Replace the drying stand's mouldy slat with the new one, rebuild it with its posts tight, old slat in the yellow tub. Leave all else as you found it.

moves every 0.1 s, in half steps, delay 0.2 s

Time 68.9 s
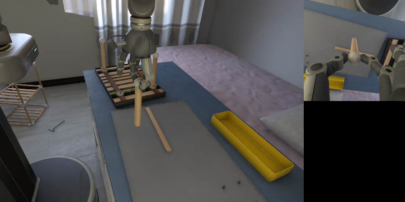C535 R496575386500600500455500589027t500473675i530596676m500524678r470595676e419449363

R545508385498562498500
R545508387498560500500
R544508389498560500500
R545508387498560498500
R545508387498562498500
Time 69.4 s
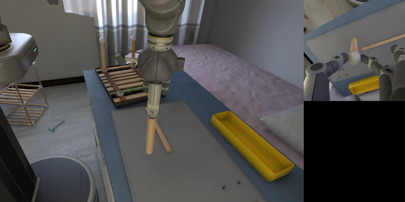C535 R508577355500600500513500599027t500473675i530596676m500524678r470595676e425456354

R545508387498562500500
R544510389498560500500
R542510393500558498500e535562467
R540508397498554498500e533566469
R532516419498542498500
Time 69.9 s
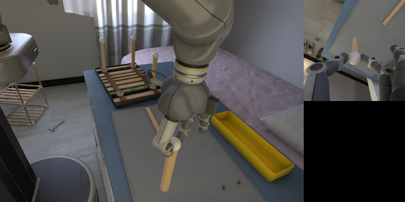C535 R521580323499600500567501575027t500473675i530596676m500524678r470595676e435469346

R523528449498530498500
R511540474498516500500
R502546492
R502538500
R500524502
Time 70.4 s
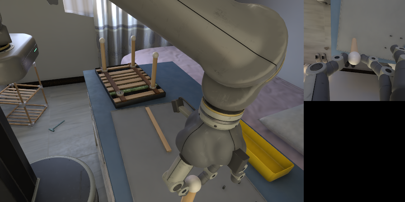C535 R528586304499600500589501546027t500473675i530596676m500524678r470595676e442485340

R500512502
R498504500500500498500
hold
R500498500
hold
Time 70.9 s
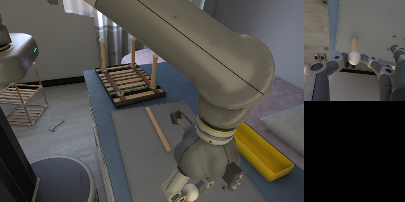C535 R528593304500600500589501546027t500473675i530596676m500524678r470595676e443487339

hold
Rt500507498i500499500m500489497
R500500502500498500500t500501500i500499500m500498500
Rt500499500i500501500m500501500
Rt500497500i500501500m500502500
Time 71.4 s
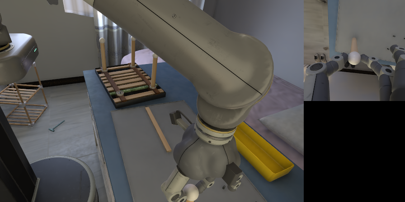C535 R528593304500600500589500546028t500473675i530595676m500524678r470595676e443487339

Rt500496500m500503500
Rt500494500i500505498m500507500r500505497
Rt500492500i500516491m500509499r500517491
Rt500494500i500518489r500522486
Ri500516489r500517489
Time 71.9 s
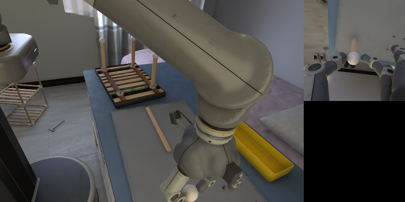C535 R529593304500600500588500547040t500467676i530599674m500530679r470598675e443487339

R500496500t500495500i500514490m500504500r500513490
R500490500t500496500i500510492r500509493
R500480500i500506495m500503500
R498466500
R498450504500502500500r500501499
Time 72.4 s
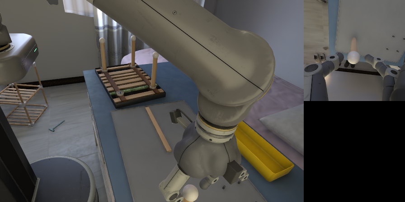C535 R529591304500600500588500547054t500460676i530622659m500537678r470623659e443487339

R498436518500510500500i500501499
R497436542500520500500
R494454576500536502500
R490476604500548502500
R489490620502556500500
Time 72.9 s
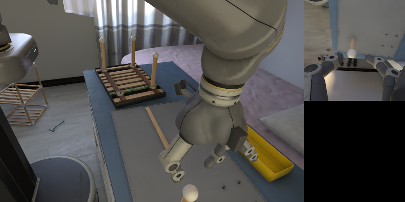C535 R528577311501600499593500536056t500460676i530624657m500539678r470624657e440478344

R487492626500562500500
R487492628500562500500e491454562
R489492632502562500500e491460560
R487492630502562500500e493466564
R487492628502562500500
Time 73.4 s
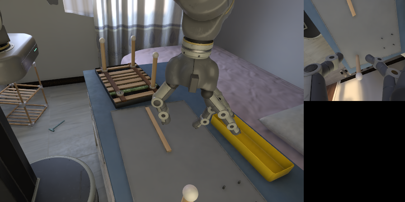C535 R525574341501600499599499487056t500459676i530625657m500539678r470625657e437463360

R487492630500562500500
R487492628500562502500
R489492628502562500500
R489492628502562500500
R487492628500562500500
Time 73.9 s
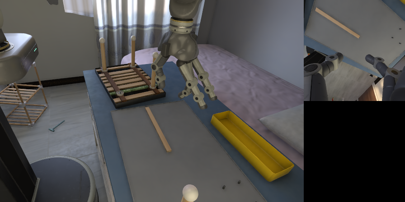C535 R521572380500600499571499429056t500459676i530625657m500539678r470625657e435455379

R489492630500562500500
R489492630500562500500e497498556
R487494628502562500500
R487494628502562500500
R489492630500562500500
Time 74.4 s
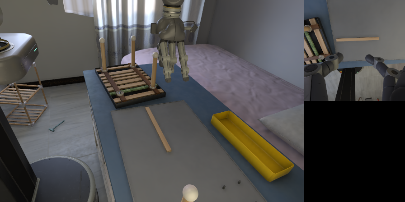C535 R518570416500600499518499402056t500459676i530625657m500539678r470625657e433453397

R489492630500562500500
R489492628500562500500
R487494626500562500500
R487494628502560498500
R489494622502558498500
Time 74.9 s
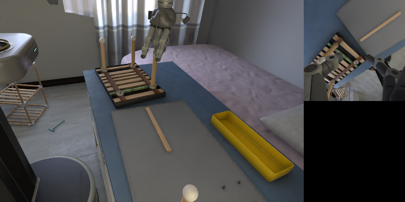C535 R515567451500600499459499409056t500459676i530625657m500539678r470625657e432455416

R490500610500554500500
R492520582500540500500e507532544
R497536554500526498500
R500538522502512498500
R500530506
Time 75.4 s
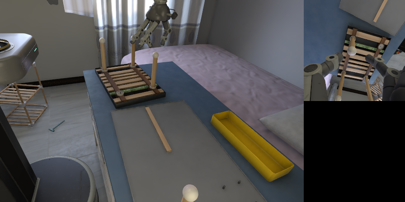C535 R512570480500600499422499438056t500459676i530625657m500539678r470625657e432463433

R500516498502500500500
hold
hold
hold
hold
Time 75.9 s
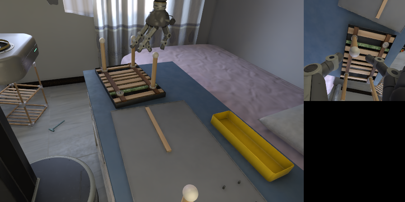C535 R512575482500600500420500440056t500459676i530625657m500539678r470625657e434466435

R500514500t500505500m500495500
R500528500
R500536500t500505500m500495500
R500536500t500505500m500495500
R500526500t500505500m500495500
R500514500t500505500m500495500
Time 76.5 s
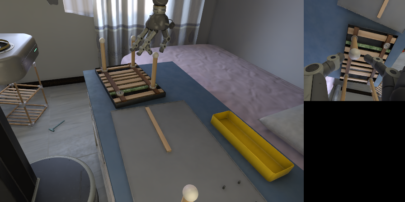C535 R512579482500600500420500440048t500463676i530625657m500535678r470625657e435468436

R498506498t500505500m500495500
Rt500505500m500496500
R500500500t500505500m500496500
Rt500505500m500496500
Rt500499500m500495500
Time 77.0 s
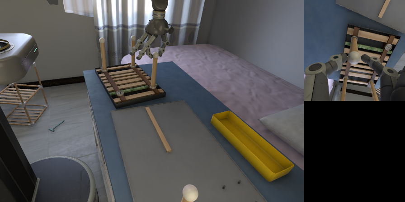C535 R512584482500600500420500440034t500470676i530625657m500528678r470625657e436469437

R500500500500498500500t500508497i500497502m500487496r500497502
R500500500500486500500t500518493i500493506m500473489r500494505
R500500500500466500500t500526489i500492506m500463482r500493506
R500500500500434500500i500492506r500492506
R500498500500406500500i500492506m500463482r500492506
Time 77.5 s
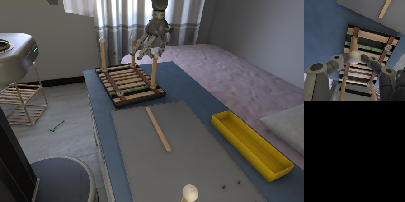C535 R512584482500600500422500437027t500474675i530621659m500524678r470621659e436470437

R500498500500394500500i500492505r500492506e519500470
R500498500500392500500i500492505r500492505
R500498500500390500500i500492505r500492505
R500498500500392500500i500492504r500492505
R500498500500394500500t500524491i500492504r500492505
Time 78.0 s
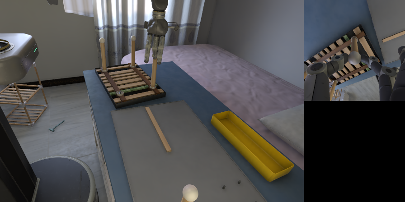C535 R512584482500600499497499400025t500475675i530609668m500523677r470610669e440470431

R500498500500396502500i500493504r500493504
R500498500500398502500e521506470
R502498500502398500500i500495503
R500498500502396500500
R500498502500396500500
